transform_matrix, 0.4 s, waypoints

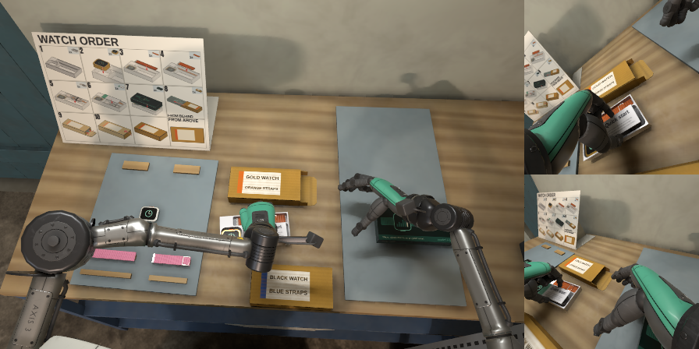R 532 -318 109, -14 62 -77, 98 20 -1, 95, tips 15 -8 124, 21 101 125, 4 102 125, -12 102 122, -28 99 105. L 496 -128 43, 1 1 -100, -99 -13 -2, 24, tips 14 -18 125, 15 -68 125, 7 -45 64, -10 -41 58, -22 -41 52. Base. Camera 186 -154 907, 47 4 -88, 6 -100 -2
right matrix: -0.151 0.979 -0.136 0.532 0.757 0.203 0.621 -0.318 0.636 -0.010 -0.772 0.109; gripper: 0.095; thumb: 0.015 -0.008 0.124; index: 0.021 0.101 0.125; middle: 0.004 0.102 0.125; ring: -0.012 0.102 0.122; little: -0.028 0.099 0.105
left matrix: 0.131 -0.991 0.014 0.496 -0.991 -0.131 0.014 -0.128 -0.012 -0.015 -1.000 0.043; gripper: 0.024; thumb: 0.014 -0.018 0.125; index: 0.015 -0.068 0.125; middle: 0.007 -0.045 0.064; ring: -0.010 -0.041 0.058; little: -0.022 -0.041 0.052
base: 0.000 0.000 0.000

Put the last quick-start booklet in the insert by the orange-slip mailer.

right matrix: -0.150 0.979 -0.136 0.532 0.757 0.203 0.621 -0.318 0.636 -0.010 -0.772 0.109; gripper: 0.094; middle: 0.004 0.103 0.125; ring: -0.012 0.103 0.122; little: -0.028 0.101 0.104
left matrix: 0.130 -0.991 0.017 0.497 -0.991 -0.130 0.017 -0.128 -0.014 -0.019 -1.000 0.039; gripper: 0.009; thumb: 0.014 -0.027 0.123; index: 0.016 -0.060 0.124; ring: -0.011 -0.042 0.057; little: -0.021 -0.040 0.053
